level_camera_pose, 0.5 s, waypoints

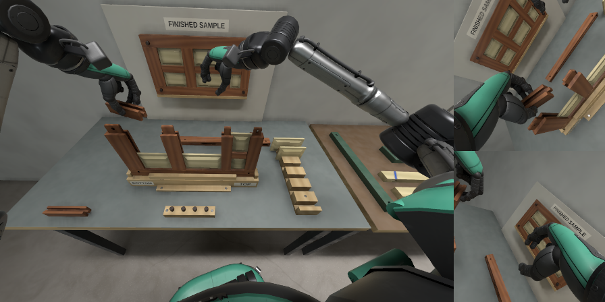R -37 192 458, -31 90 29, -64 -43 64, 39, tips 15 20 124, 24 74 125, 7 73 125, -10 40 66, -21 39 60. L -262 219 360, -17 98 5, -31 -1 -95, 21, tips 15 -33 124, 23 -69 125, 3 -69 122, -10 -40 66, -22 -39 60. Base. Head -18 41. Camera 1325, 2 72 69, 100 -3 0
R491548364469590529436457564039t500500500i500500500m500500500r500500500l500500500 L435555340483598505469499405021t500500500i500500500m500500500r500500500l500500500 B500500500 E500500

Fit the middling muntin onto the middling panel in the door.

R491548364469590529436457564040t500499500i500501500m499500500 L440559339482598499496499400006t501485495i499506498m500507498
